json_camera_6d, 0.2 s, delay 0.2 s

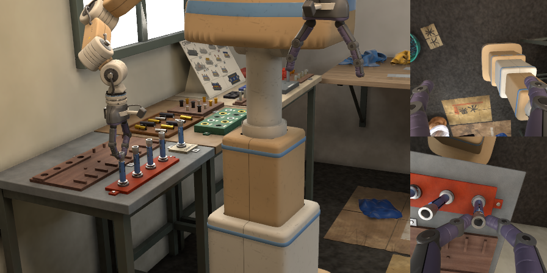R -243 48 1665, 4 95 30, -35 29 -89, 16, tips 0 -17 146, 0 16 146. L 239 -139 1159, 3 95 30, -84 -14 53, 126, tips 0 75 146, 0 -74 147. Base. Camera 641, -3 -95 -30
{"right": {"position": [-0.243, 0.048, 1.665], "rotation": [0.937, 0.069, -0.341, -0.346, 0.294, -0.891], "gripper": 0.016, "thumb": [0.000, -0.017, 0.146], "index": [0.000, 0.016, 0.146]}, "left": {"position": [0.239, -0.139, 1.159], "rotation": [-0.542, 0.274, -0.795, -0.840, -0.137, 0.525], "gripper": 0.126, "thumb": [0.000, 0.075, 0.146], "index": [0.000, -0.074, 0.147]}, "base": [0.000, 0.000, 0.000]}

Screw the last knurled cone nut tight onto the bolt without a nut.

{"right": {"position": [-0.243, 0.048, 1.665], "rotation": [0.335, 0.271, -0.902, -0.941, 0.137, -0.309], "gripper": 0.001, "thumb": [0.000, -0.012, 0.144], "index": [0.000, 0.009, 0.144]}, "left": {"position": [0.239, -0.139, 1.160], "rotation": [-0.542, 0.273, -0.795, -0.840, -0.138, 0.525], "gripper": 0.126, "thumb": [0.000, 0.075, 0.146], "index": [0.000, -0.074, 0.147]}, "base": [0.000, 0.000, 0.000]}
